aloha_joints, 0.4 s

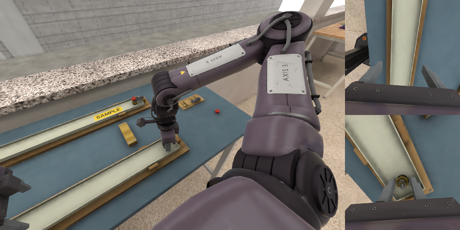R joints -47 125 40 128 -66 10 95, 377 -252 31, 0 0 -100, 87 -50 0, 37. L joints 129 41 -120 117 -75 24 64, 430 175 114, 0 0 -100, 99 -12 0, 92. Torso joints 770. Base. Camera 117 -54 525, 53 -47 -70, -66 -75 0
[2.251, 0.720, -2.097, 2.034, -1.304, 0.419, 1.113, 0.84, -0.816, 2.173, 0.697, 2.242, -1.153, 0.178, 1.656, 0.34, 0.770, 0.000, 0.000, 0.000]

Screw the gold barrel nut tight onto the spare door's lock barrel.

[2.251, 0.720, -2.097, 2.036, -1.303, 0.418, 1.114, 0.84, -0.772, 2.164, 0.707, 2.252, -1.183, 0.217, 1.658, 0.34, 0.770, 0.000, 0.000, 0.000]
